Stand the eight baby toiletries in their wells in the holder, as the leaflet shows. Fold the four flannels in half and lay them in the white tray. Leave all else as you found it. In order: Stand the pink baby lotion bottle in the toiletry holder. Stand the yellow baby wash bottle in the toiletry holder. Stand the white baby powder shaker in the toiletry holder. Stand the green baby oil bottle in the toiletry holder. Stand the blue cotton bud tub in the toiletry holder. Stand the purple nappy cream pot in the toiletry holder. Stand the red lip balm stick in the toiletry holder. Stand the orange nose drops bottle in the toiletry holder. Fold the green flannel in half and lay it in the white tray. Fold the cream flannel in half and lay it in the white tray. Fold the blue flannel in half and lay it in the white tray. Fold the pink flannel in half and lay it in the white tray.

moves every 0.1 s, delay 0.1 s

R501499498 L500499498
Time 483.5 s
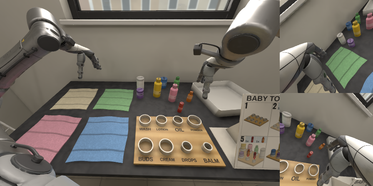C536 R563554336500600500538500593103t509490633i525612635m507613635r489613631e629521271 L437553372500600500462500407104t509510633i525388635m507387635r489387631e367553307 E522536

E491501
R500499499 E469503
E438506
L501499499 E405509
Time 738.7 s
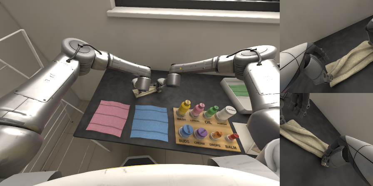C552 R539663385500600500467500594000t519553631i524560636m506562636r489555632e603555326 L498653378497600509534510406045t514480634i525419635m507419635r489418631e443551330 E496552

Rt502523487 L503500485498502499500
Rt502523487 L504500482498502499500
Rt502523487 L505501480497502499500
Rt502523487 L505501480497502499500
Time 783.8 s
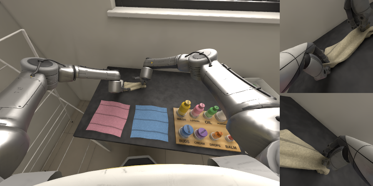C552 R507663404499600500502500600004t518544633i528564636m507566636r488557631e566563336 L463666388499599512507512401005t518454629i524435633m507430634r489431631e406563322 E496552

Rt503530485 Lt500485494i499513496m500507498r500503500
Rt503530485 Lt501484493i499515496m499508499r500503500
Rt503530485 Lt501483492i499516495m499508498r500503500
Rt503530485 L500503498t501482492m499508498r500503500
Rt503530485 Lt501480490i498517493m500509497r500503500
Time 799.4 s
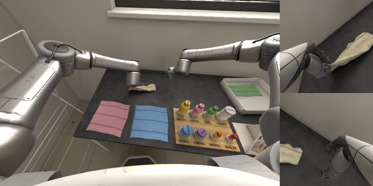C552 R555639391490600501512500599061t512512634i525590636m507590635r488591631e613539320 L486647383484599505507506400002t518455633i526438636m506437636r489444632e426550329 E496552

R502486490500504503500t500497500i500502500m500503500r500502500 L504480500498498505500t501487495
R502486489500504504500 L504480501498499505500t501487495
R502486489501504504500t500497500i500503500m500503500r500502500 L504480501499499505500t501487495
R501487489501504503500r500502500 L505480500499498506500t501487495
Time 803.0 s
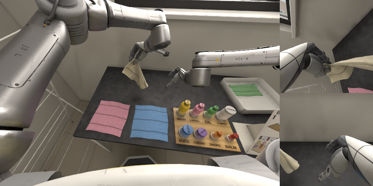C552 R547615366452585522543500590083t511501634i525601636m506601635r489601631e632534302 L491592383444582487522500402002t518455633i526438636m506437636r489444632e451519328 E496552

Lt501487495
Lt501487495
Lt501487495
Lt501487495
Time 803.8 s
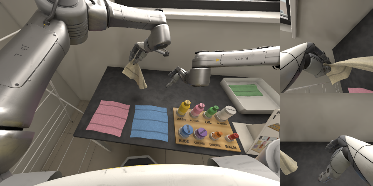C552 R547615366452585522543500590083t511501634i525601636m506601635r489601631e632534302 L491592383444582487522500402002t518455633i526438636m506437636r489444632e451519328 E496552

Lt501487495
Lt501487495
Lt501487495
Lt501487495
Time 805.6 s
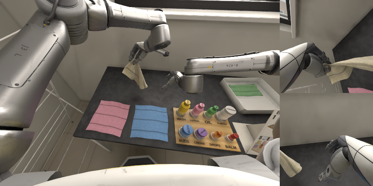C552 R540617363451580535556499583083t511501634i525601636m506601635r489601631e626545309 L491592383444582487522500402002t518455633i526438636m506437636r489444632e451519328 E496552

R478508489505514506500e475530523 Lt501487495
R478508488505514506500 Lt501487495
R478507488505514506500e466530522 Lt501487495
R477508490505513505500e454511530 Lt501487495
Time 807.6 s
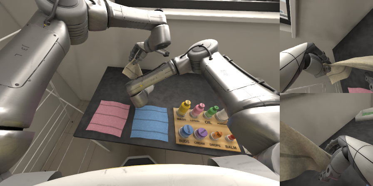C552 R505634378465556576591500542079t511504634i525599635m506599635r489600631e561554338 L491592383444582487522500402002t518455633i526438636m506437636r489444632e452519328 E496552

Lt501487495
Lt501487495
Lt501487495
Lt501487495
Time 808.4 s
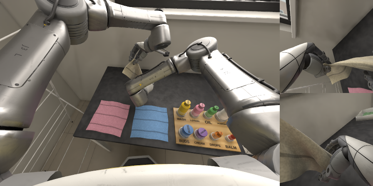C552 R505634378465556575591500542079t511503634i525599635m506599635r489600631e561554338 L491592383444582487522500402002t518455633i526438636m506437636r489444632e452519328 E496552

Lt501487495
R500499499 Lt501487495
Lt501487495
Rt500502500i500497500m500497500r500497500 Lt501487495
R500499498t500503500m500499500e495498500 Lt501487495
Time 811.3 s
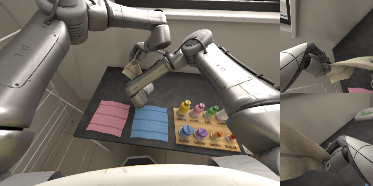C552 R505634376466556576591500541009t518542631i524565633m507571634r489569631e555548338 L491592383444582487522500402002t518455633i526438636m506437636r489444632e452519328 E496552

Rt499505499r500497500 Lt501487495
Rt499505499i500496499m500497499r500497500 Lt501487495
Rt499505499m500497500r500497500 Lt501487495
Rt499505499i499495499m500497500r500497500 Lt501487495
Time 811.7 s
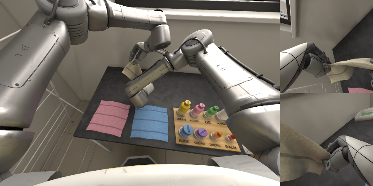C552 R505634376466556576591500541004t518545631i524563634m507567634r489565631e555548338 L491592383444582487522500402002t518455633i526438636m506437636r489444632e452519328 E496552

Rt499505499 Lt501487495
Rt500506498i499494498m500497499r500498500 Lt501487495
Rt500507497i500494498m500497499r500498500 Lt501487495
Rt500507497 Lt501487495
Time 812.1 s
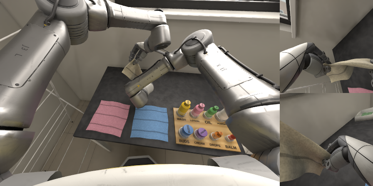C552 R505634376466556576591500541003t518545631i524563634m507566634r489563631e555548338 L491592383444582487522500402002t518455633i526438636m506437636r489444632e452519328 E496552

Rt500507498 Lt501487495
Rt500507498 Lt501487495
Rt500507498 Lt501487495
Rt500507497i499493498m500497499r499499500 Lt501487495
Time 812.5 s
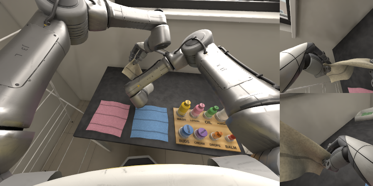C552 R505634376466556576591500541003t518545631i525563634m507566634r489562631e555548338 L491592383444582487522500402002t518455633i526438636m506437636r489444632e452519328 E496552

Rt500507497 Lt501487495
Rt500507497r500499500 Lt501487495
Rt500508497 Lt501487495
Rt500508497 Lt501487495
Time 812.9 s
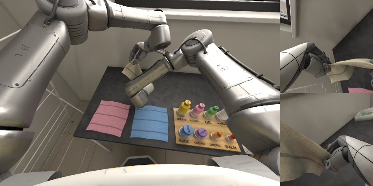C552 R505634376466556576591500541003t518545631i525562634m507565634r489561631e555548338 L491592383444582487522500402002t518455633i526438636m506437636r489444632e452519328 E496552

Rt500508497 Lt501487495
R500499499t500508497m500497499 Lt501487495
R502499499499498498500t500508497 L499500499500501499500t501487495
R504498500498496497500t500508497 L498501499500501497500t501487495
R507496501497494495500t500508497 L497501499501501495500t501487495
R509496502497492494500t500508497 L496502499501502494500t501487495
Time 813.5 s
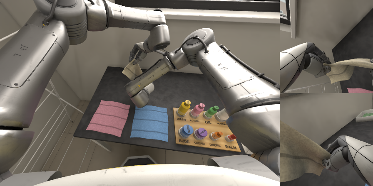C552 R507634376465558573589498545003t518545631i525562634m507565634r489561631e557545339 L491593383446584488521499402002t518455633i526438636m506437636r489444632e449519328 E496552

R511495503496491493500t500508497 L495503499501503493500t501487495
R511495503495490492500t500508497 L495505499501503493500t501487495
R512494503495489491500t500508497 L495505500501502493500t501487495
R512494503495489491500t500508497 L495505500500502492500t501487495
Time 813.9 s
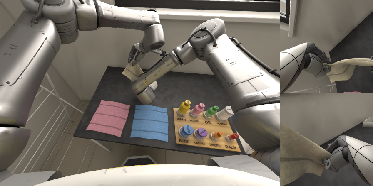C552 R512633378461568562580491559002t518545631i525562634m507565634r489561631e562537338 L489596383456589491517499401001t518455633i526438636m506437636r489444632e441520328 E496552

R511493504495490492500t500508497 L496505499500503492500t501487495
R511493503495490492500t500508497 L496505499501503492500t501487495
R510493503495490491500t500508497 L496505499501503492500t501487495
R510493504495489491500t500508497 L496506499501503492500t501487495
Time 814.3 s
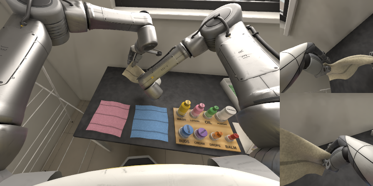C552 R516631379462576552570487570002t518545631i525562634m507565634r489561631e567527337 L489598384465593494513498401001t518455633i526438636m506437636r489444632e433521328 E496552

R510493504495489492500t500508497 L496507499501502492500t501487495
R510493503495490492500t500508497 L497507499501502492500t501487495
R509492503495490492500t500509497 L498506500501503492500t501487495
R508492504496489491500t500509497 L497506500501503492500t501487495
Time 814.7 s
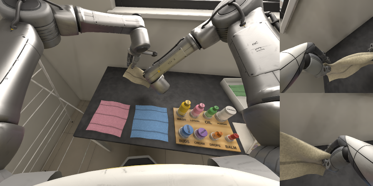C552 R521628381465585539554485583002t518544632i525562634m507565634r489561631e571519335 L488602384477597496508498400001t518455633i526438636m506437636r489444632e425524328 E496552

R508492504496489491500t500509497 L498507499501503492500t501487495
R508492503495490492500t500509497i499493498m500497499r500499500e506485494 L498507499501503492500t501487495
R508492503495490492500t500509497e512489494 L498508499501503492500t501487495
R508492504495489492500t500509497e515492494 L498507499501502492500t501487495
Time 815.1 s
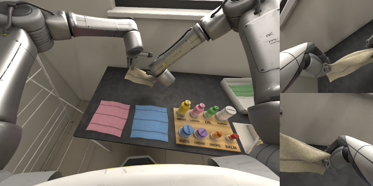C552 R525626382470591529540485590002t518545632i525562634m507564634r489561631e574511332 L488605385487599498504498400001t518455633i526438636m506437635r489444632e418527327 E496552

R507492504495489492500t500509497i499493498e514493495 L500508499501503492500t501487495
R507491504495490491500t500510497r500499500e511493495 L500508500501503493500t501487495
R507491504495490491500t500510496m499496499e509493495 L500508499501502494500t501487495
R506492503495489492500t500510496i499492497e506494496 L500508499t501487495
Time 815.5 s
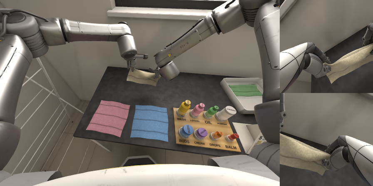C552 R529623384480597516521488597002t518545632i525562635m507564634r489559631e580507329 L488609385499600500499500400001t518455633i526438636m506437635r489444632e412531326 E496552

R506492503495489492500t500510496e504493496 L500508499500500498500t501487495
R506492503495490492500t500510496r500499500e502494497 L502509499t501487495
R505492504495490492500t500511496e501493497 L502509500t501487495
R504492504495489492500t500511496e499494498 L502508500t501487495
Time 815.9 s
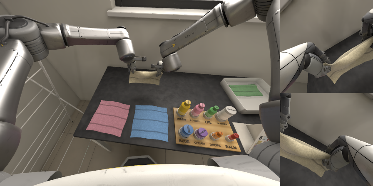C552 R531620386489599508506493600002t518544632i525561635m506563634r489559631e582504327 L489613385500600499499499400001t518455633i526438636m506437635r489444632e412534326 E496552

R504492503496490493500t500511496e500498499 L502508499t501487495
R503493502497492494500t500511496e502500499 L502506499t501487495
R502495500498495496500t500511496e502502500 L502504499t501487495
R501496500498496497500t500511496e502504501 L501502499t501487495
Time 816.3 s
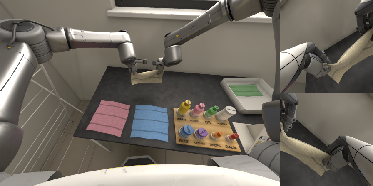C552 R533617387498600501493499600001t518544632i525561635m506563634r489558631e583502326 L490616385500600499499499400001t518455633i526438636m506437635r489444632e414536327 E496552

Rt500511496 L500501498t501487495
Rt500511496 Lt501487495
Rt500511496 Lt501487495
Rt500511496 Lt501487495
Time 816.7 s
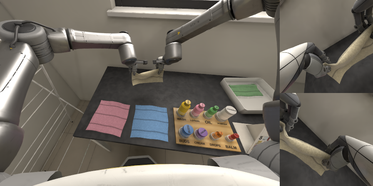C552 R533617387500600500490500599001t518544632i525561635m506563634r489558631e583502326 L490617385500600500499500400001t518455633i526438636m506437635r489444632e414536327 E496552

Rt500511496 Lt501487495
Rt500511496 Lt501487495
R500500498t500511496 Lt501487495
R500500497t500511496 L500499500t501487495
Rt500511496 Lt501487495
Rt500511496 Lt501487495
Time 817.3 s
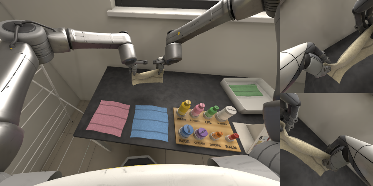C552 R534617387500600500490500600001t518545633i525561635m506563634r489558631e584502326 L490617386500600500499500400001t518455633i526438636m506437635r489444632e414536327 E496552

Rt500511496 Lt501487495
Rt500511496 Lt501487495
Rt500511496 Lt501487495
Rt500511496 Lt501487495 B500499500
Rt500511496 Lt501487495 B500494499
Rt500511496 Lt501487495 B499488498
Rt500511496 Lt501487495 B499482497
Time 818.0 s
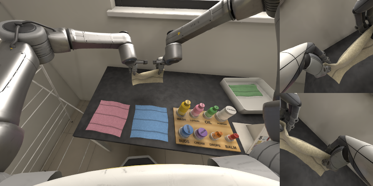C552 R534617387501600500490500600001t518545633i525561635m506563634r489558631e586502326 L491617386501600500499500400001t518455633i526438636m506437635r489444632e416536327 E496552

Rt500511496 L503498498t501487495 B499476495
Rt500511496 Lt501487495 B499470494
Rt500511496 L502499499t501487495 B498465494
Rt500511496 Lt501487495 B497459493
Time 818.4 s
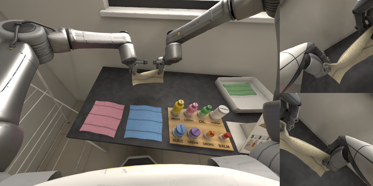C552 R534617387500600500490500600001t518545633i525561635m506563634r489558631e586502326 L490617385500600500499500400001t518455633i526438636m506437635r489444632e417536327 E496552

Rt500511496 Lt501487495 B497454492
Rt500511496 Lt501487495 B497449491
Rt500511496 Lt501487495 B497445490
Rt500511496 Lt501487495 B497441489
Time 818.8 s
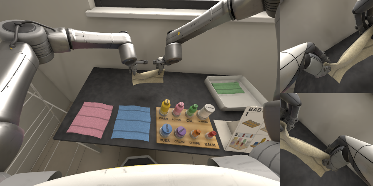C552 R534617387500600500490500600001t518545633i525561635m506564634r489558631e588502326 L490617386501600500499500400001t518455633i526438636m506437635r489444632e418536327 E496552

Rt500511496 Lt501487495 B497438489
Rt500511496 Lt501487495 B496435488
Rt500511496 Lt501487495 B496433488
Rt500511496 Lt501487495 B496431487
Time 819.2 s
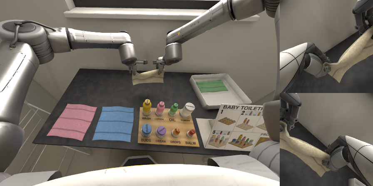C552 R534617387500600500490500600001t518545633i525561635m506564634r489558631e588502325 L490617385500600499499499400001t518455633i526438636m506437635r489444632e419536327 E496552

Rt500511496 Lt501487495 B496430487
Rt500511496 Lt501487495 B496430487
Rt500511496 Lt501487495 B496429487
Rt500511496 Lt501487495 B495429488
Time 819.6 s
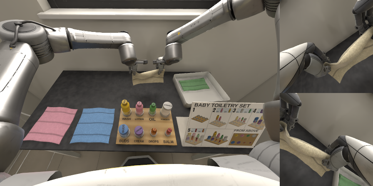C552 R534617387500600500490500600001t518545633i525561635m506564634r489558631e588502326 L490617385500600500499500400001t518455633i526438636m506438635r489444632e419536327 E496552

Rt500511496 Lt501487495 B495430488
Rt500511496 Lt501487495 B496432487
Rt500511496 Lt501487495 B497434488
Rt500511496 Lt501487495 B496437489
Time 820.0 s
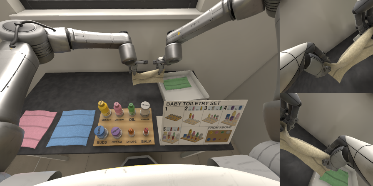C552 R533617387500600500490500600001t518545633i525561635m506564634r489558631e587502326 L490617386500600500499500400001t518455633i526438636m506438635r489444632e418536327 E496552

Rt500511496 Lt501487495 B496440489
Rt500511496 Lt501487495 B497443489
Rt500511496 Lt501487495 B497447490
Rt500511496 Lt501487495 B497452492
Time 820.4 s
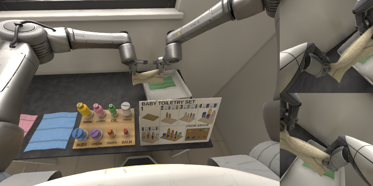C552 R533617387500600500490500600001t518545633i525561635m506564634r489558631e586502326 L490617385500600500499500400001t518455633i526438636m506438635r489444632e417536327 E496552

Rt500511496 Lt501487495 B498456492
Rt500511496 Lt501487495 B498462493
Rt500511496 Lt501487495 B498467494
Rt500511496 Lt501487495 B499473495
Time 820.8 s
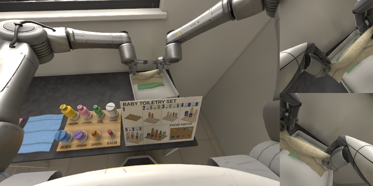C552 R533617387500600500490500600001t518545633i525561635m506564634r489558631e583502326 L490617385500600499500499400001t518455633i526438636m506438635r489444632e413536326 E496552

Rt500511496 Lt501487495 B499479496
Rt500511496 Lt501487495 B499485497
Rt500511496 Lt501487495 B499491499
Rt500511496 Lt501487495
